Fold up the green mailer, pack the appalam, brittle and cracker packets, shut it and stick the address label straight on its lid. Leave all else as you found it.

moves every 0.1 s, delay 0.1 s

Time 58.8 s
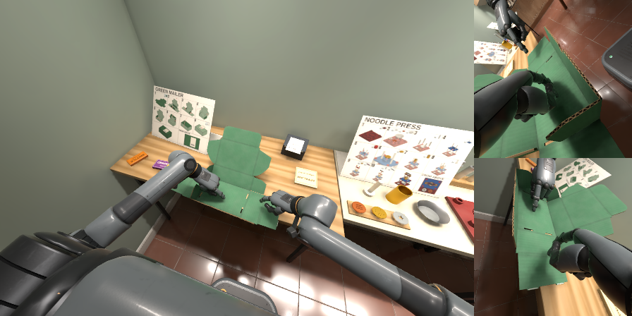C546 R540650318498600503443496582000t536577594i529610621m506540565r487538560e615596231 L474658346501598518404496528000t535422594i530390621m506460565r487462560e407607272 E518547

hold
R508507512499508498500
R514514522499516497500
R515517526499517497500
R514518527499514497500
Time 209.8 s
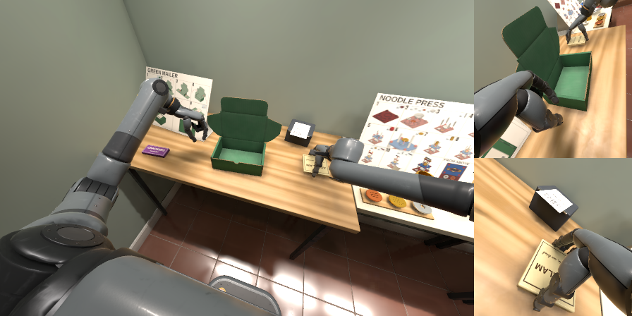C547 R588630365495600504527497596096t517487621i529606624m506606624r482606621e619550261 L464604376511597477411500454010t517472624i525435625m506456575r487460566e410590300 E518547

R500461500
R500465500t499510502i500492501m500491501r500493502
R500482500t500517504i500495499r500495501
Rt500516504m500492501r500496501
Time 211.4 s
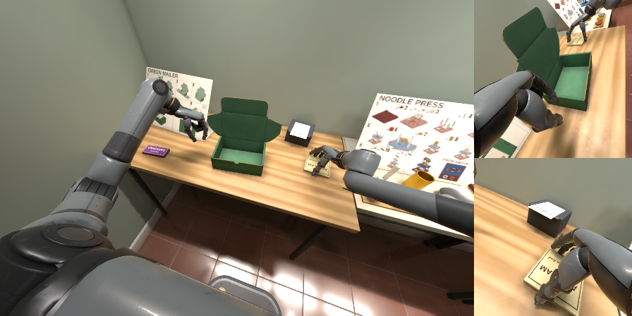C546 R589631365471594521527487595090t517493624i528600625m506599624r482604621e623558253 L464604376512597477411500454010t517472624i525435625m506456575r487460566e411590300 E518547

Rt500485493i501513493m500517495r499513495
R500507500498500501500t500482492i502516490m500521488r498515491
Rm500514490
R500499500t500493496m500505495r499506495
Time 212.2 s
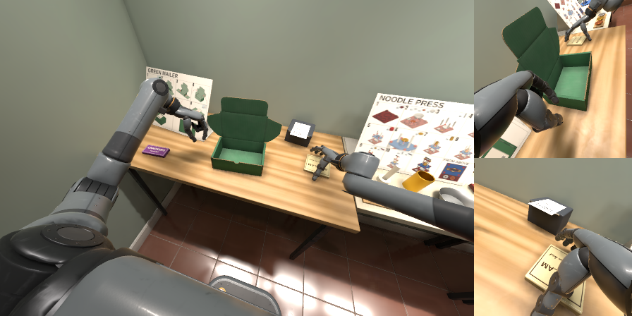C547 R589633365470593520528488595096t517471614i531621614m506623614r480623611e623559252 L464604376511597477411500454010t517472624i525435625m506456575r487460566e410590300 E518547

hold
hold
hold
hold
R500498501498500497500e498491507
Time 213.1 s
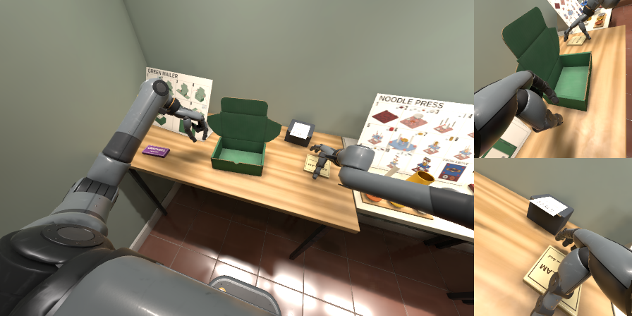C547 R589632366482597513528492596096t517471614i531621614m506623615r480622611e621554256 L464604376511597477411500454010t517472624i525435625m506456575r487460566e410590300 E518547

R499493504492501488500
R499494503494500490500
R500497501
hold
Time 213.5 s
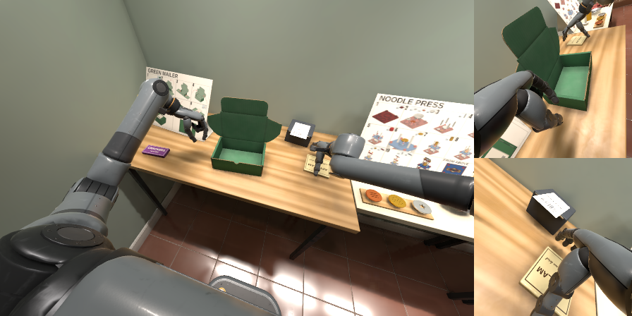C547 R589629367496600504528497596096t517471614i531621614m506623615r480622611e618549263 L464604376511597477411500454010t517472624i525435625m506456575r487460566e411590300 E518547

hold
hold
R503508500500506500500
R506515499501512501500
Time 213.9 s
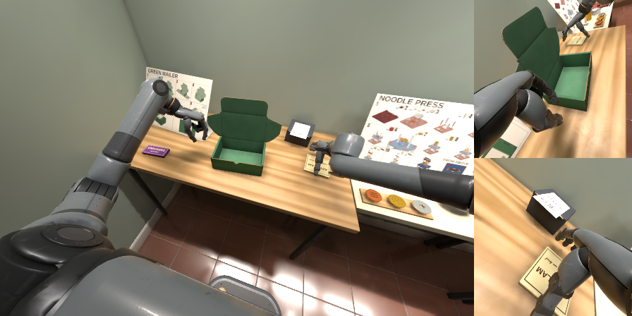C547 R590630367497600504531497595096t517471614i531621614m506623615r480622611e617550264 L464604376511597477411500454010t517472624i525435625m506456575r487460566e410590300 E518547

R507518498501514501500e498512502
R506516498501513501500t500503501i500498502m500497502r500498502e497508503
R504510498500508501500t500509504i499492506m500491506r501492506e498504502
R502502499t500512506i499488508m500488508r501488508e499501502
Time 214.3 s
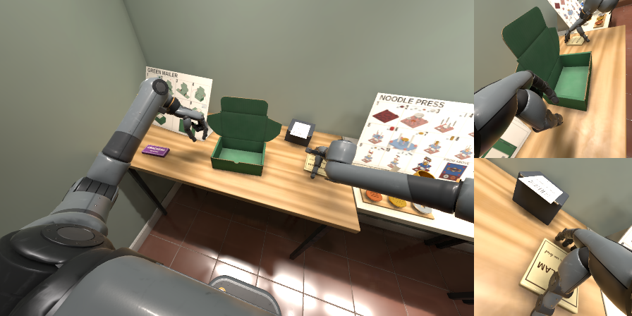C547 R592636366496600505546497588096t517471614i531620615m506621616r481621612e616553264 L464603376511597477411500454010t517472624i525435625m506456575r487460566e410591300 E518547

Rt500510505i498486508m500487508r501487507e500501500
R500503499t500507503i499486506m500485506r501487504
Ri499487503m500483504r501489502
Rt500505502i500496501m500483502
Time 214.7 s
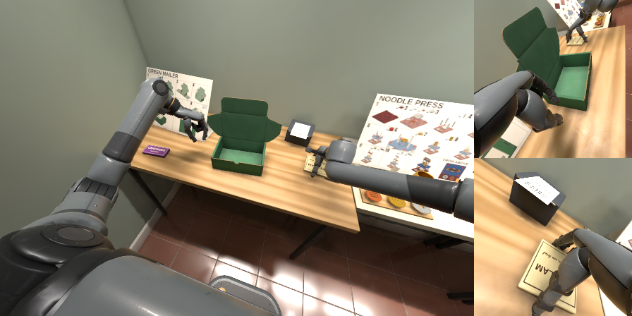C546 R593635367497600507547496588096t517480619i529602625m506613623r482603621e616553265 L464604376511597477411500454010t517472624i525435625m506456575r487460566e411590300 E518547

R499505498t500493497i501505499r500499500
Rm500488502
Rm500492502
R499505498t500496498i500501500
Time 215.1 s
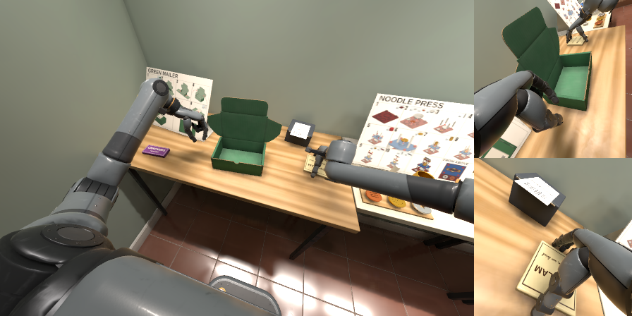C546 R593635367497600507547495588096t517473616i529607623m506607623r482602621e616553265 L464604376511597477411500454010t517472624i525435625m506456575r487460566e411590300 E518547

Rt500497498i500501500m500492502
Rt500501500i500498501m500503500r500502500
Rt500510505i499492503m500499501
Rt500520509i499487504m500496501r500501500
Rt500522508i499486504m500493502r500496501
Rt500516505m500489502
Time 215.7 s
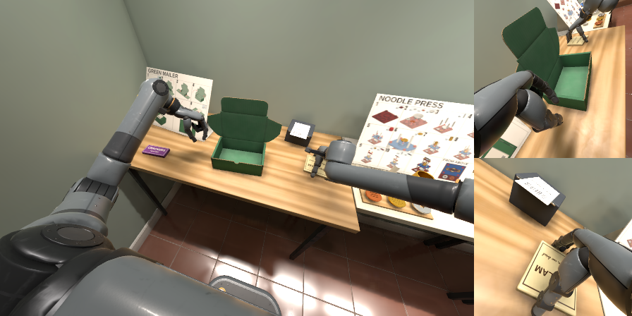C546 R593635367497600507548496588096t517479619i529602625m506609623r482604621e617553265 L464604376512597477411500454010t517472624i525435625m506456575r487460566e411590300 E518547

R500505499t501523505i499482502m500484503r500496501
Rt501523505i499481502m500485502
Rt501523504i499480502r500496501
Ri498478502r500493501
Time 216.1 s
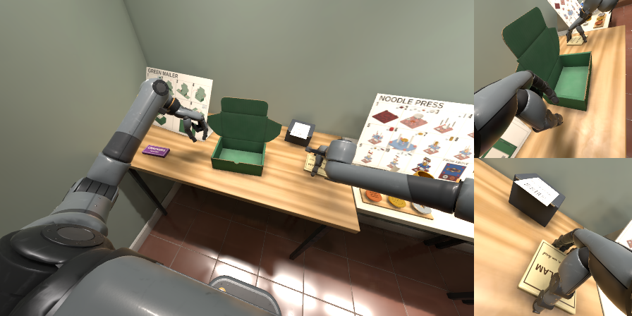C546 R593634367497600507547495588096t517485621i529602624m506604624r482604621e617553265 L464604376511597477411500454010t517472624i525435625m506456575r487460566e411590300 E518547

Rt500519503i499480502m500490501
Rt500516503i499481503
Rt499514502r501491502
R500502498t499513502i499482503
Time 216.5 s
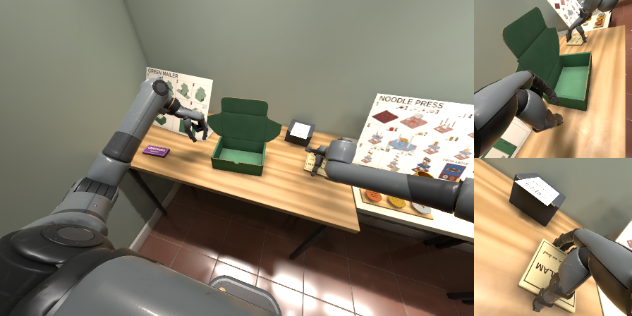C546 R593634367497600506547496588096t517486621i529603623m506605624r482605620e617553265 L464604376511597477411500454010t517472624i525435625m506456575r487460566e411590300 E518547

R500498498m500490502
R500494499t499511502
R500489500t498510501m500491501r501492502
R499482500
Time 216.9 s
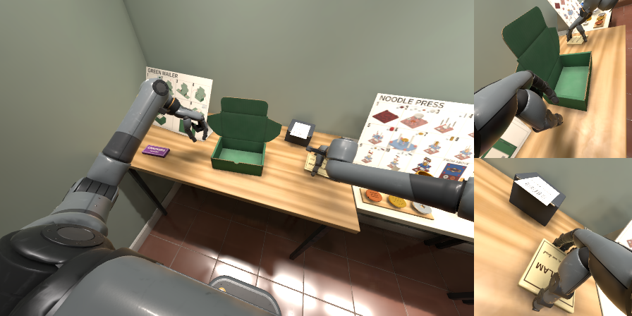C547 R593633366496600505547497588096t518485621i529603624m506604624r482604621e617551264 L464604376511597477411500454010t517472624i525435625m506456575r487460566e410590300 E518547

R499477500t497511502i499481503m500492501
R500468500t497514502i498479503m500492501
R500464500t498518504i498478503m500492501
R500475500t499520504
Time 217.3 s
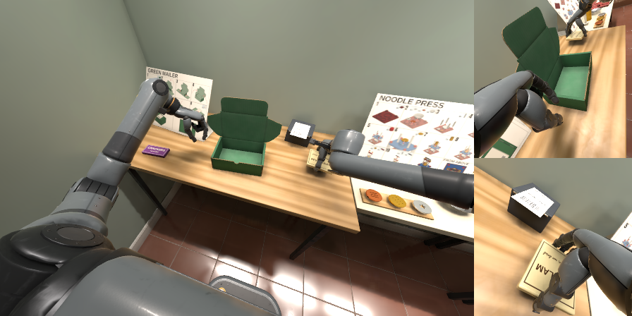C547 R593621366496600505547497588096t516484620i528600624m506602624r482603621e618545261 L464604376511597477411500454010t517472624i525435625m506456575r487460566e410590300 E518547

Re499494501
Ri499480502
hold
R500498499
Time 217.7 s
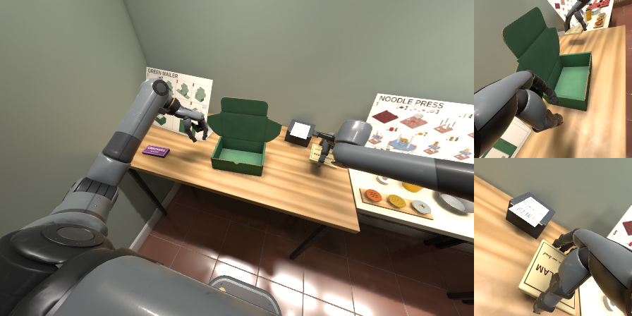C547 R592617366496600505547497588096t516484620i528600625m506601625r482602621e618544262 L464604376511597477411500454010t517472624i525435625m506456575r487460566e410590300 E518547

R500487499
R498477499500499499500
R486482497500492499500
R473492494500485499500
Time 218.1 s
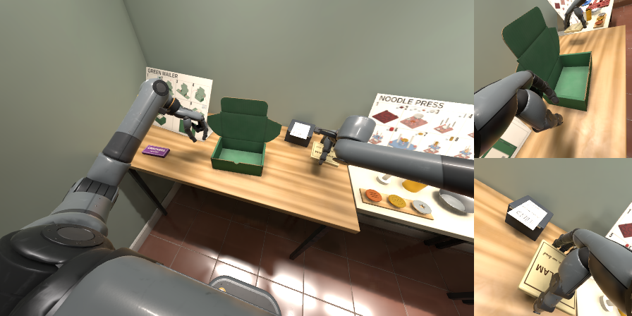C547 R592611366496600505546497589096t516484620i528599625m506601625r482602621e619541260 L464604376511597477411500454010t517472624i525435625m506456575r487460566e410590300 E518547

R467499492500482499500e500496499
R466499493500481500500t501520504i499479502e498495502
R466499493500481500500e498496502
R466499492500481499500
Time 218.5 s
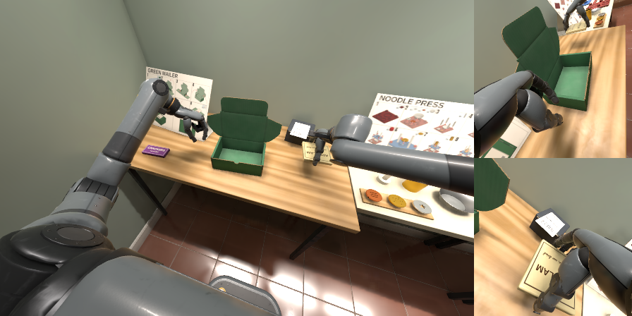C547 R579611363496600504523497597096t516484620i528599625m506601625r482602621e619540260 L464604376511597477411500454010t517472624i525435625m506456575r487460566e410590300 E518547

R466499492500481499500
R466498493500481500500
R466499492500481500500
R467499492500481499500
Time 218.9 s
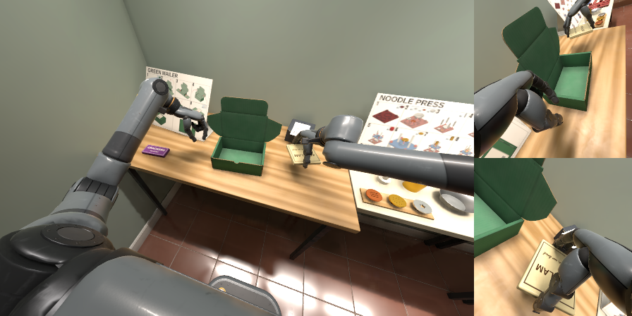C547 R564610360496600503495497600096t517484620i528600624m506601625r482602621e617539262 L464603376511597477411500454010t517472624i525435625m506456575r487460566e410590300 E518547

R467499492500481499500e492494510
R466499493499482500500e491493511
R467498497500482500500e489494513
R467499500500481499500t500518504i499478502r500494501
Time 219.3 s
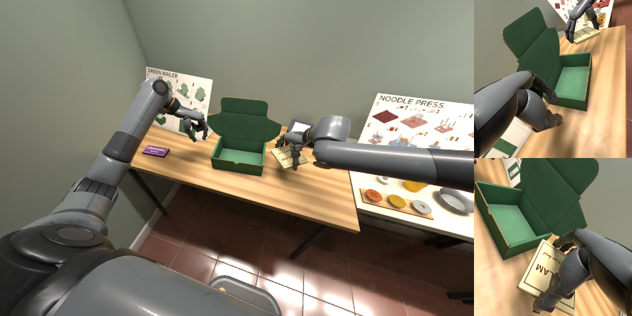C547 R550610357497600502467497594096t517484620i528600624m506601625r482602621e614537266 L464604376511597477411500454010t517472624i525435625m506456575r487460566e410590300 E518547

R467500503500481499500
R467500506500481500500
R468499509500481500500
R469500510500482499500
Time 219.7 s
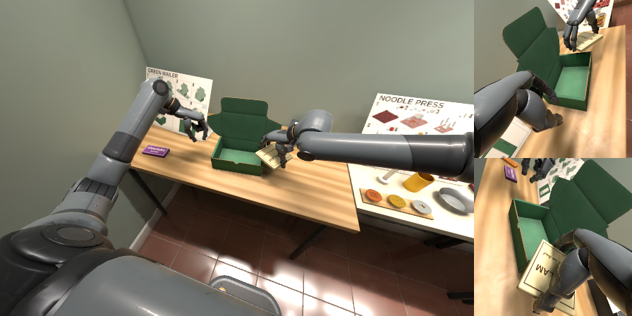C547 R535610358497600501441498581096t517483620i528599625m506601625r482602621e607536274 L464604376511597477411500454010t517472624i525435625m506456575r487460566e410590300 E518547

R468500510500482499500
R468500509500481499500
R468499509501481499500
R468500510501481499500
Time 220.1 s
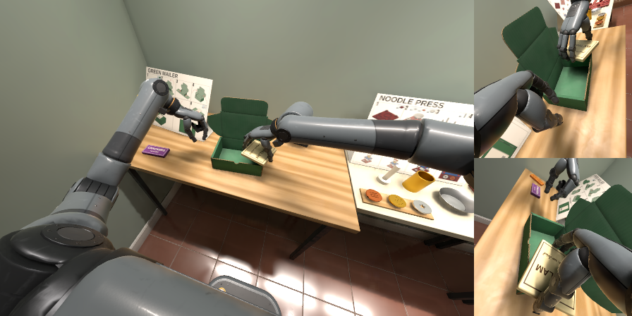C547 R520610363499600500419499558096t517483620i528599625m506601625r483602621e594541285 L464604376511597477411500454010t517472624i525435625m506456575r487460566e410590300 E518547

R468500511500481499500
R470503512500482500500i499479502m500495500r500494501e463517516
R478509515501487500500
R489517517501492500500
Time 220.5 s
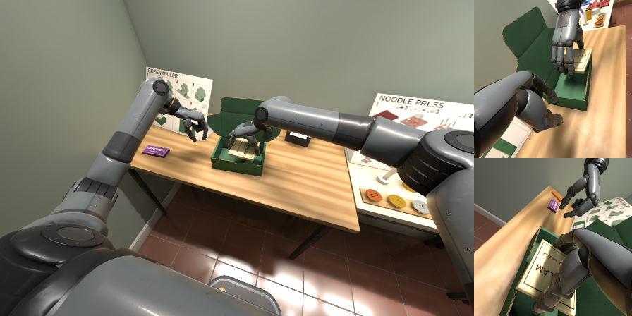C547 R508611368500600500407500537096t517483620i528599625m506601625r483602621e583547291 L464604376511597477411500454010t517472624i525435625m506456575r487460566e410590300 E518547

R497527512
R500535506
R501535502
R500530501
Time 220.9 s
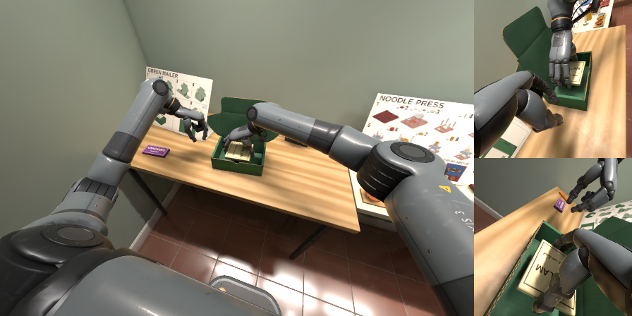C547 R505622373500600500405500530096t517483620i528599625m506601624r483602621e572556293 L464604376511597477411500454010t517472624i525435625m506456575r487460566e410590300 E518547

R500523500e492510501
R500516500t500513503i499484502m500496500r500495501
R500508500t500504501i500495501m500499500r500498500
R500502499500499500500t500499500i500501500m500501500r500501500
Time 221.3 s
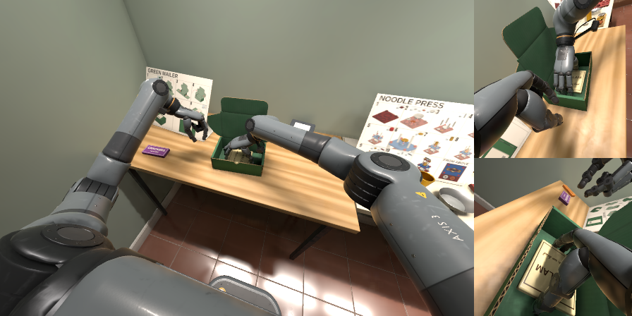C547 R505633373499600500405499530096t517483620i528599624m506601624r483602621e569562293 L464604376511597477411500454010t517472624i525435625m506456575r487460566e410590300 E518547

Rt499499499i500501500r500501500
R500501500t500499499i500501501m500502501r500502500
Rt500499499i500501501m500503501r500503500
Rt500495498i501505499m500509499r499507498
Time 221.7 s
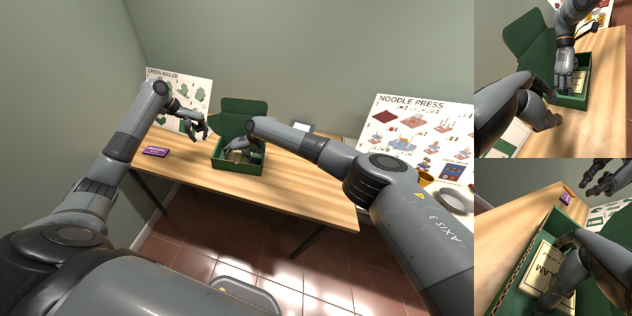C547 R505633373499600500404499529096t517480618i529602624m506602624r482603621e569562293 L464604376511597477411500454010t517472624i525435625m506456575r487460566e410590300 E518547

Rt500495498i501510496m500514496r499508497
Rt500499499i501512494m500513495
Rt500502500i501508496m500506497
Rt500504502m500499500r500501499
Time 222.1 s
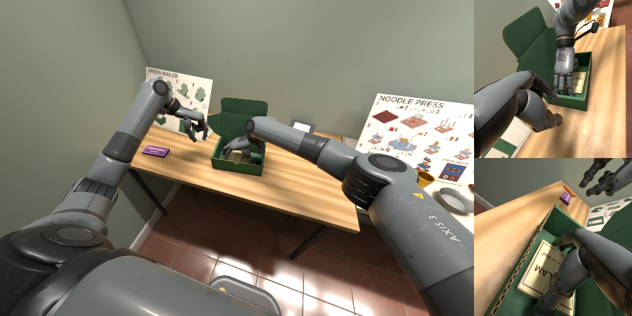C547 R505634373499600500404499529096t517476617i530610622m506615621r482612619e568562293 L464604376511597477411500454010t517472624i525435625m506456575r487460566e410590300 E518547

Rt500504502m500497501
hold
hold
Rm500499500
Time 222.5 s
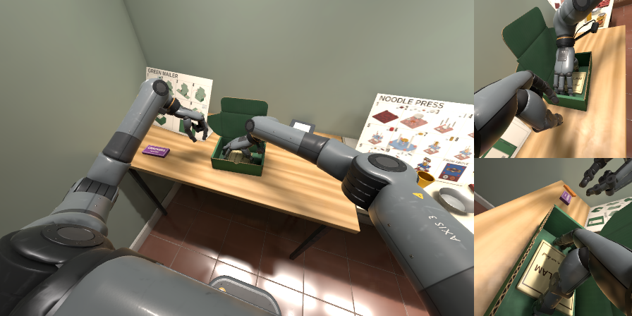C547 R505634373500600500404500529096t517481618i530611622m506614621r481613618e568562293 L464604376511597477411500454010t517472624i525435625m506456575r487460566e410590300 E518547

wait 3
Lt500501500i500497501m500500501
Lt500510501i501488502m500499511r500501505
Lt500524501i502477502m500488532r500498526
Lt501531500i503467499m500458545r498471550
Lt500529497i502475497m500446535r496443547
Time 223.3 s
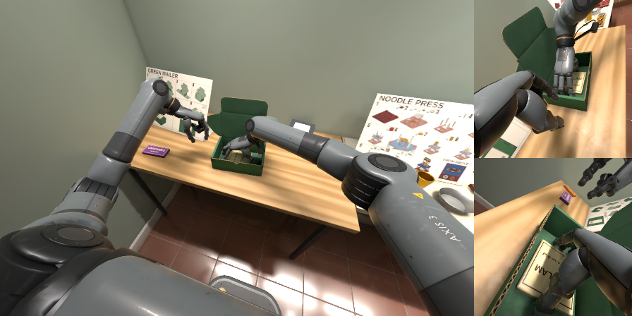C547 R505634373500600500404500529096t517481619i530611622m506613621r481613618e568562293 L464604376511597477411500454028t517483625i526422627m506455591r487462576e410590300 E518547

Lt500518496i502484496m500457514r496445525
Lm500478501r497467504
Lm500488499r498484498
Lr499490498
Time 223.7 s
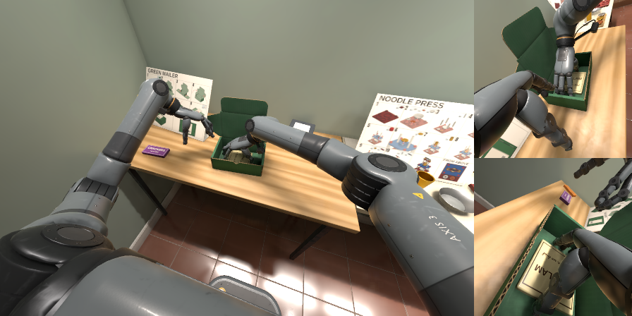C547 R505634373500600500404500529096t517481619i530611622m506613621r481613618e568562293 L464604376511597477411500454096t517512622i529396624m506398625r483401623e410590300 E518547

Rt501500500
hold
hold
R500484500 L486501503500492501500t500490502i500504501m500505500r500504500
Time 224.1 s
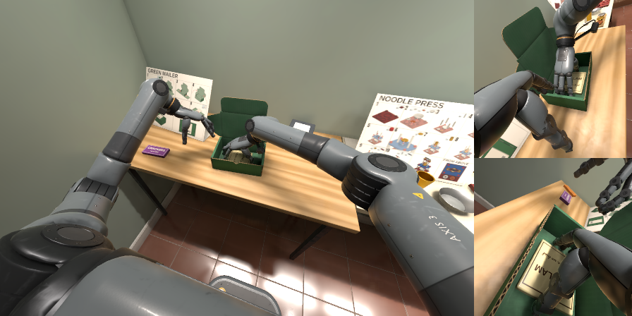C547 R505634373500600500404500529096t517481619i530611622m506613621r481613618e568562293 L464604376511597477411500454096t517513622i529396624m506393624r482393621e410590300 E518547

R500468500t499500500 L472503506500484502500i500505501m500511500r501510500
R500461499 L466503507501481502500m500506500r501510500
R499462497e510478501 L466504506501481502500i500500499m500505500r500504500
R499465492e514477499 L466504507501482502500i500498498r500502500
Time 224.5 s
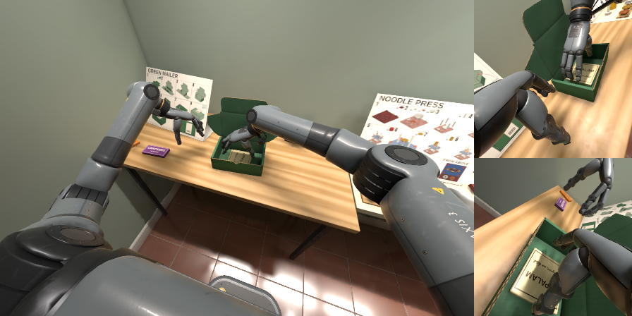C547 R505621373500600500404500529096t517481619i530611622m506613621r481613618e572557293 L453605379514597480424498436084t517503624i528404627m506401624r483403621e406591295 E518547

R501470488499502500500e519479496 L467504508501482502500i500497498
R515480486498507501500e529482492 L467503508500481503500i500497498
R530491487497513503500 L467503507500481503500i500496498
R538497487496517504500 L468504506501482503500i501495498
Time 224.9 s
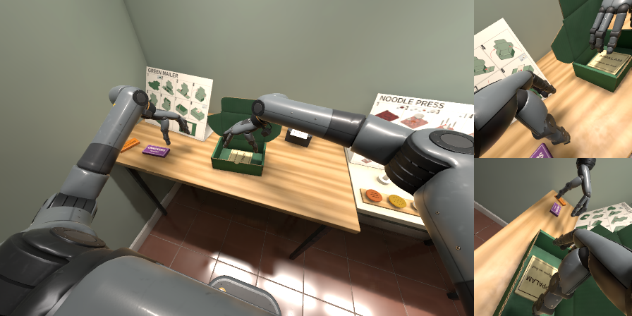C547 R509610368499600499407499536096t517481619i530611622m506613621r481613618e581547291 L438607382516598484445496417081t517503624i528406627m506404624r483404621e402591289 E518547

R539497487495517504500 L469504507501482503500t500496500i501493498m500502500
R538496487495517504500e534486479 L467504507501481502500t500499500m500501500
R537496487495517503500 L466505507501481502500t500501500i500497498
R537496487496517503500 L467504507501482503500i500498498m500499500
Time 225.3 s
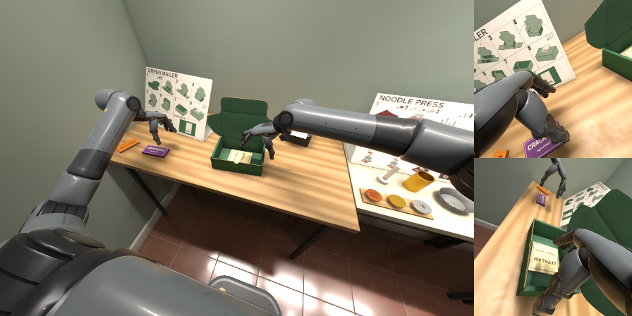C547 R525608362492599494420497559096t517481619i530611622m506613621r481613618e598542283 L423609385516598490471495405080t517501624i528404626m506405624r483404621e399591285 E518547

R538496487496517503500 L468504507500482503500i500498498
R539496488496517504500 L468503507500481503500
R538496488495517504500e521487474 L467504507501481503500
R537497487495516503500 L467504507501481503500t500499500i500497499m500501500
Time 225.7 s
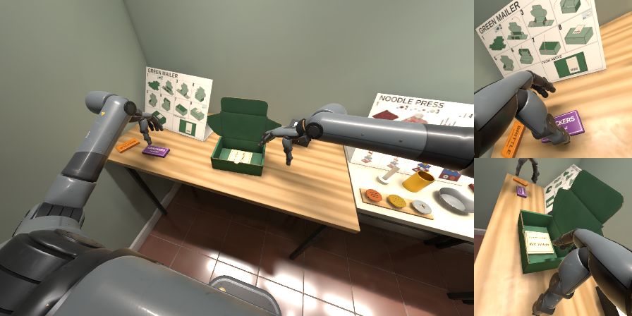C547 R541606356484598491438497578096t517481619i530611622m506613621r481613618e610537271 L409611389515599494499494400082t517503624i528403625m506404624r483404621e397591283 E518547

R536496487496516503500 L467504508501482502500t500499500i500501500m500500501
R533497489496515503500 L467504508501482502500t501500500m500500501
R527497491497512502500 L468504507501481503500t500501500m500499500
R515499495498506501500 L468504507501481503500m500500499
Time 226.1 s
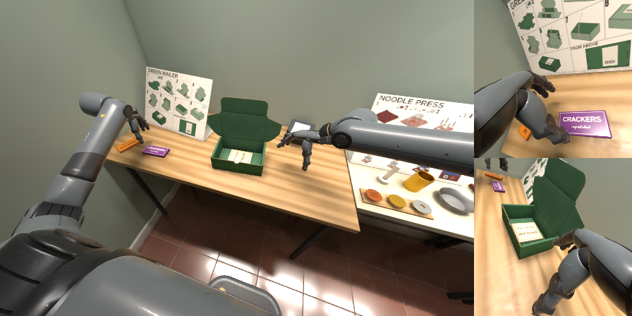C547 R557605351477597490460499591096t517481619i530611622m506613621r481613618e619532258 L393613393512599499530496405082t517502624i528404625m506404625r483404621e397591284 E518547

R505499498 L467504508501481503500
R500500500 L467504508500482503500
R499500500500500500500 L467505508500482503500
R500500500 L468504507501481503500
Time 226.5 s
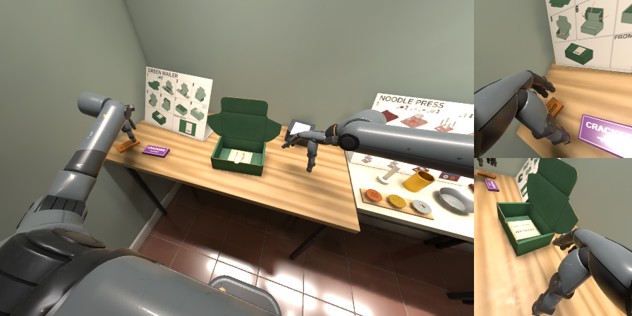C547 R558604350476597490461500592096t517481619i530611622m506613621r481613618e620532257 L380614396509600502552497415083t517503624i528404625m506404624r483404621e398589286 E518547

L469503507501481502500
R500500500 L474503506501485502500
L480502505501489502500
L489501502500494502500
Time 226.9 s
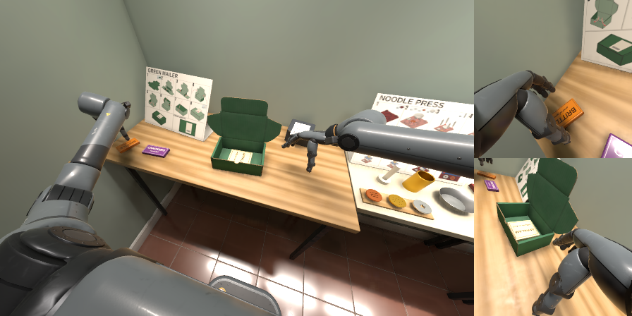C547 R558604350476597490461500592096t517481619i530611622m506613621r481613618e619532257 L367616399505600505573499432083t517503624i528404625m506404624r483404621e401586293 E518547

L497500500500498501500
hold
hold
L500517500
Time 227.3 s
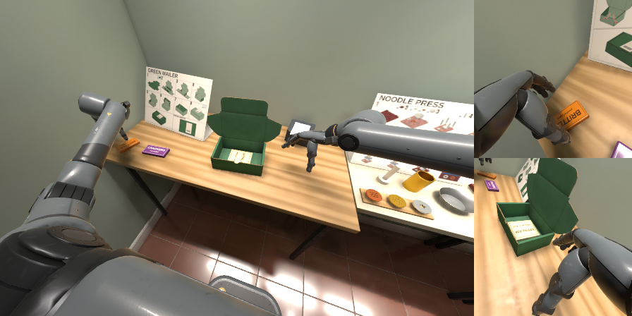C547 R558604350476597490461500592096t517481619i530611622m506613621r481613618e619532257 L366616399504600505574500433083t517503624i528404625m506404624r483404621e401586293 E518547

L500533501
L500534500
L500524500
L500519500
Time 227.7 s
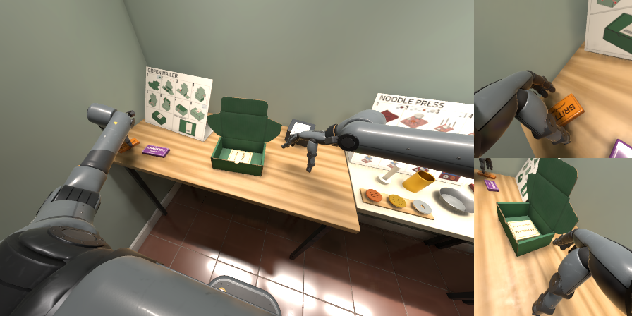C547 R558605350476597490461500592096t517481619i530611622m506613621r481613618e619532256 L366628399504600504574500433083t517503624i528404625m506404624r483404621e403589293 E518547

L501517500t500498500i500503500m500503500r500502500
L501511500t500492500i499508500m500509500r501508500
L500505500t500489500i499512500m500512500r501512500
Lt500489500i499511500m500512501r501511500
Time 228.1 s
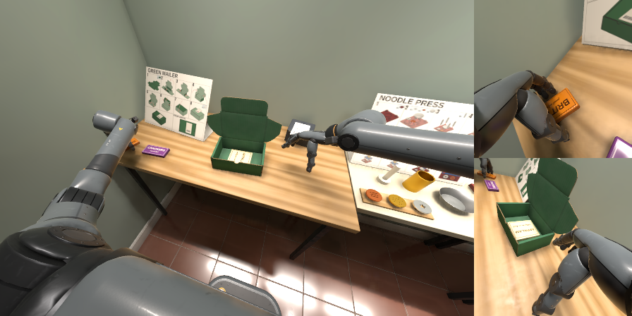C547 R558605350476597490461500592096t517481619i530611622m506613621r481613618e619532257 L366634399504600505574500433071t517498624i528410625m506410624r484410621e404591293 E518547

Lt500490500i499511500m500512501r501512500
Lt500490500i499512500m500511500r501512500
Lt500490500i500505500m500506500r500505500
Lt500502500i500501500m500501500r500505500
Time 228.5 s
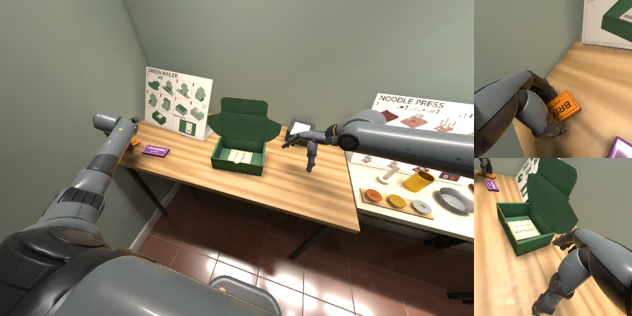C547 R558604350476597490461500592096t517481619i530611622m506613621r481613618e619532257 L366634399504600505574500433047t517487624i526423625m506424625r485424621e404591293 E518547

Lt500494499i500503499m500502499r500501500
Lt501487498i499507498m500504498r500502499
Lt501481497i499509498m500505498r500503499
Lr500502499
Lt501481497i499511499m500507499r500502500
hold
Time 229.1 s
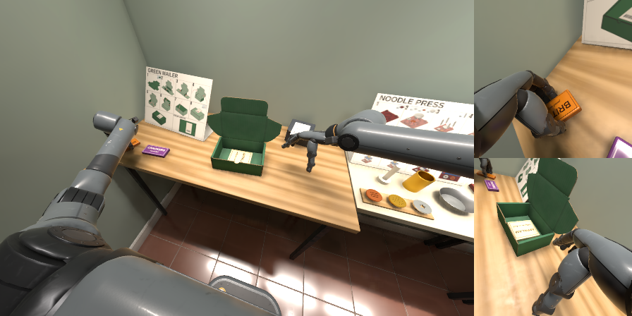C547 R558604350476597490461500592096t517481619i530611622m506613621r481613618e619532257 L366634399504600504574500433045t517486624i526424624m506425624r485425621e404591293 E518547

hold
hold
L500498499
L500496499
L500492500
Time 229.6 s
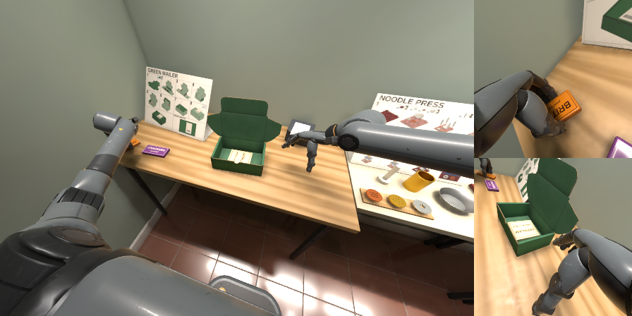C547 R558604350476597490461500592096t517481619i530611622m506613621r481613618e619532257 L366634399504600505574500433045t517486624i526424625m506425625r485425621e404591292 E518547

L500484500
L500476500
L500465500e492488501
L501459500
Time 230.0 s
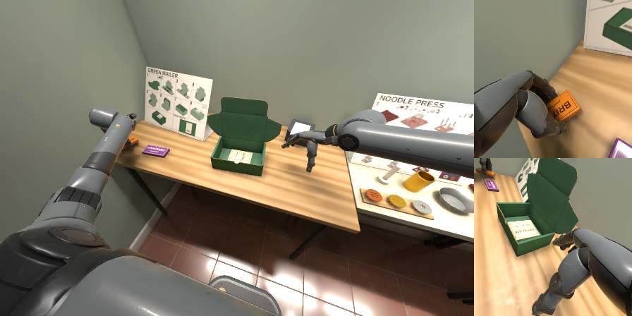C547 R558605350476597490461500592096t517481619i530611622m506613621r481613618e619532257 L366628399504600505574500433045t517486624i526424625m506425625r485425621e403590292 E518547

L500471499
hold
hold
hold
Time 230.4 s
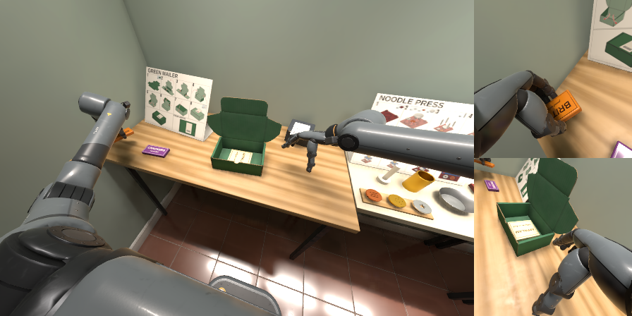C547 R558605350476597490461500592096t517481619i530611622m506613621r481613618e619532257 L366616399504600505574500433045t517486624i526424625m506425625r485425621e401586293 E518547

L500487500
L504476499500501500500
L522480495500506500500
L541494491500510500500
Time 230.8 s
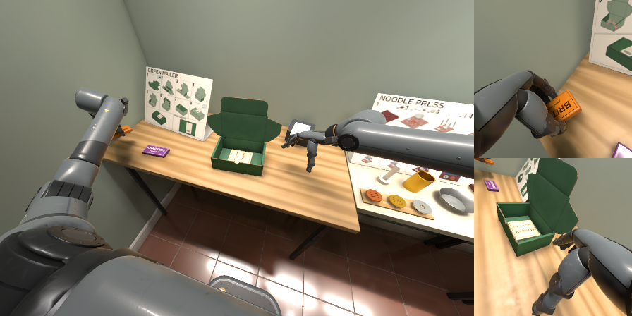C547 R558605350476597490461500592096t517481619i530611622m506613621r481613618e619532257 L366612399504600505574500433045t517486624i526424625m506425625r485425621e400585293 E518547

L549500489499512501500
L550501489499513501500
L550501489499514500500e499510487
L550501489499514500500e499508489
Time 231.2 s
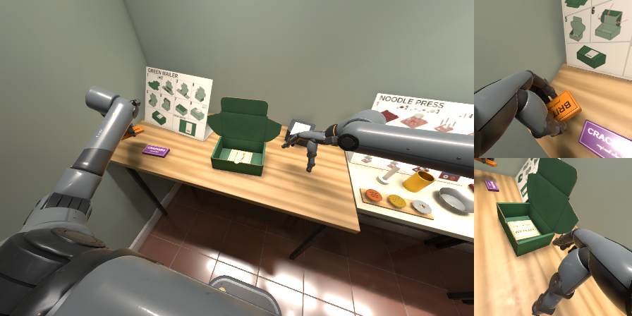C547 R558605350476597490461500592096t517481619i530611622m506613621r481613618e619532257 L385610395503600504562501421045t517486624i526424625m506425625r485425621e400591287 E518547

L550500489499513500500e501508491
L551501489499513500500
L551501489500513500500
L550500489500513500500
